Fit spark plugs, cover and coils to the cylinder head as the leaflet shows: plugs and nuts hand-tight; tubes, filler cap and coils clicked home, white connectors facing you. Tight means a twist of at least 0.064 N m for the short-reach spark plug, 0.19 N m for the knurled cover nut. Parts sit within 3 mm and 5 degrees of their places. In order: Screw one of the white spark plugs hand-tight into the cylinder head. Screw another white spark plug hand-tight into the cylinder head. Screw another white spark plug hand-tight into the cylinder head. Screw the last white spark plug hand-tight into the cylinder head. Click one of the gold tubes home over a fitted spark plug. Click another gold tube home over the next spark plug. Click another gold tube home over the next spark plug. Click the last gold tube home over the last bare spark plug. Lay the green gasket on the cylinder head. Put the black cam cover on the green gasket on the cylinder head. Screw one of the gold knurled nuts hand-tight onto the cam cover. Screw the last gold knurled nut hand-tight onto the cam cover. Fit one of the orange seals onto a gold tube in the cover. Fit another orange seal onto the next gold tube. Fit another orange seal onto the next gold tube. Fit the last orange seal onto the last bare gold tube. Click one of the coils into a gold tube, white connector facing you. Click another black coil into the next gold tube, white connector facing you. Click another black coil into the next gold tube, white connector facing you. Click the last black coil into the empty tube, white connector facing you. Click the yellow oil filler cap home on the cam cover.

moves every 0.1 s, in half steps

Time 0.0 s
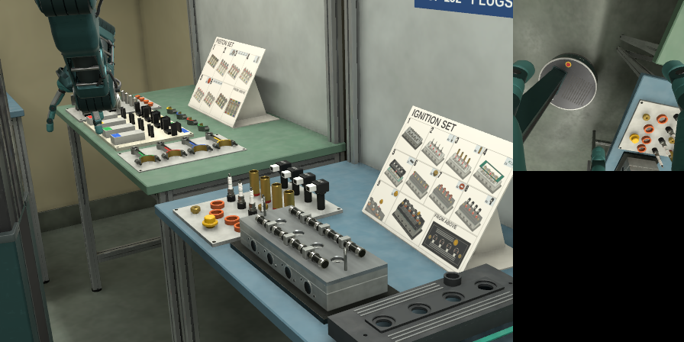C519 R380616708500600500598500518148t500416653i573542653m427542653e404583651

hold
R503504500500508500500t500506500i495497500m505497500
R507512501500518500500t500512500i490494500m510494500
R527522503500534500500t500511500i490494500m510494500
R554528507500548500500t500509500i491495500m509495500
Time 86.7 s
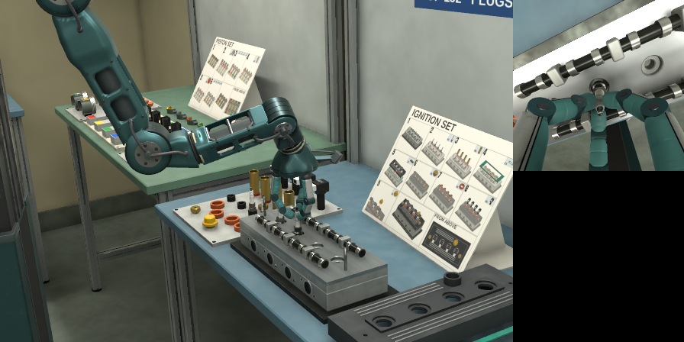C519 R513650618500600499465499406009t500489650i512507651m489506651e441602595

R503498500501374501500i497498499
R501498501501384501500t500495503i503502502m500500502
R501498501501430501500t500499501i498499500m503498499
R500500500500486500500t500505498i492495496m509495495
R500500500500552500500t500511494i486492491m515491490
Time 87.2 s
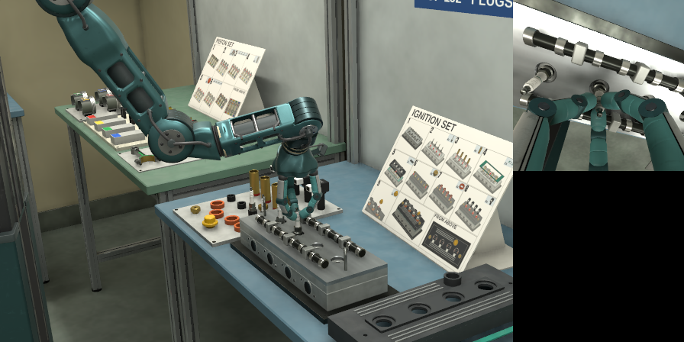C519 R513650618500600500523500403007t500490650i510506651m489506651e452596595

R500500500500600500500i488493492m514492491
R500498500500622500500t500505497i490494494m512493493
R497498500499624499500t500506497i489494493m513492492
R497498500499624499500
R497498500500616497500t500504498i491495495m510494494
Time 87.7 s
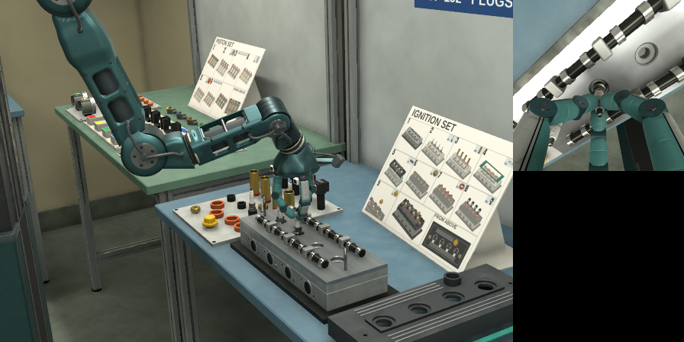C519 R514650618499600499426499433006t500490650i510506650m490506651e438603596

R499498501500572497500t500502499i497498498m503498498
R497498503501514499500t500500499i501500500m499500500
R496498502500450500500t500500499
R497500500500402500500i498499499
R500500500500380500500t500501500
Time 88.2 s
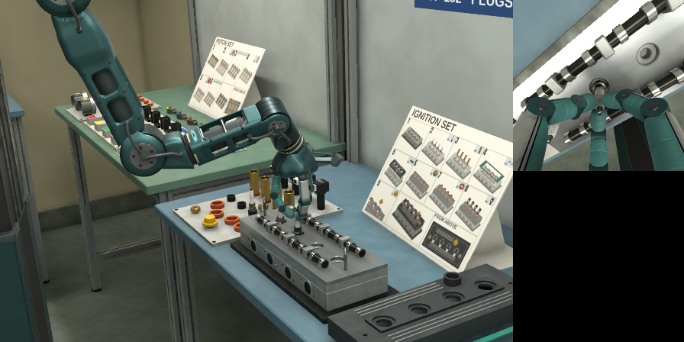C519 R513650618500600500446499416009t500489649i512507651m489506651e438603595

R503500500500376500500
R503498500500376500500t500502500
R501498501501384501500t500495503i503501502m500500502
R500498500501430501500t500499501i498499499m503498499
R500500500500486500500t500504498i491495496m510494495
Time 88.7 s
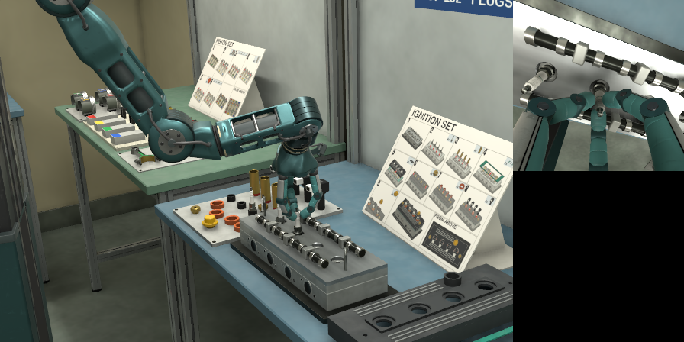C519 R513650618500600500529500404010t500487651i512507651m488507652e453596595

R501500499500552500500t500511494i486492491m515491490
R500500500500600500500t500509495m514492491
R500500500500622500500t500505497i490494494m512493492
R499498501500624500500t500506497i489494494m513493492
R499498501499624499500i489493493
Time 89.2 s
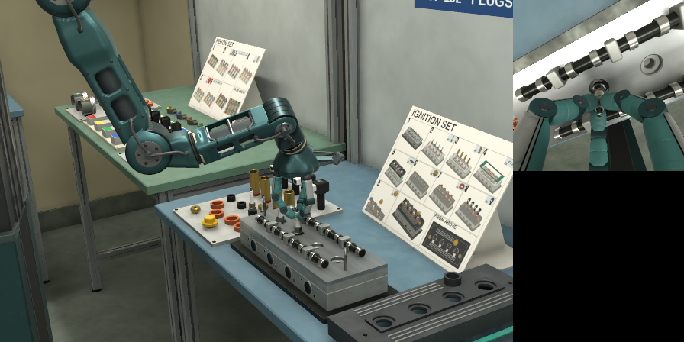C519 R514650618499600500442499418006t500490650i510506650m490506651e441602595

R499498501500618497500
R499498501500576497500
R499498501500530497500
hold
hold
